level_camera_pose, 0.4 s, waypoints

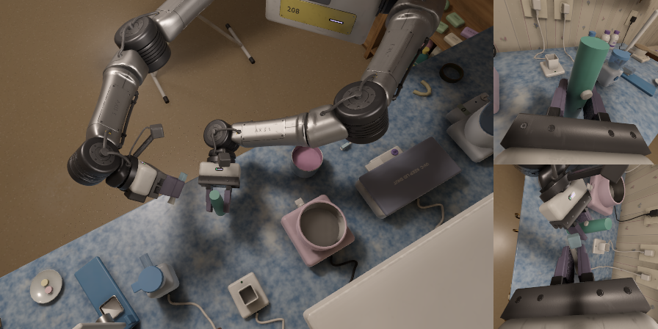R -171 658 217, 70 71 -5, 60 -62 -51, 10. L -83 733 192, -5 18 -98, -100 0 5, 28. Base. Camera 851, -2 92 38, 100 2 0
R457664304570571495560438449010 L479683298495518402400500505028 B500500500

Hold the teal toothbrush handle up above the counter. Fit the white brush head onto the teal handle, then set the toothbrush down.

R463656304582556494537439430007 L479681299488518402401500512000
